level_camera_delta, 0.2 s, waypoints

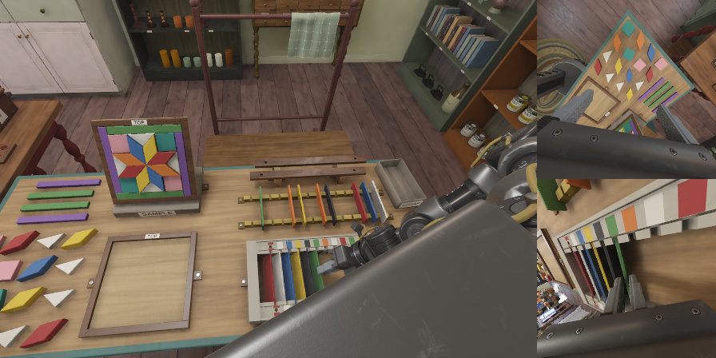R 181 754 243, -57 82 -4, 82 57 7, 12. L -685 370 207, 3 100 0, -56 2 83, 110. Camera 803, 2 80 60, 100 -3 0

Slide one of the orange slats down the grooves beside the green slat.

R506475533500500500500 L500502501500500500500
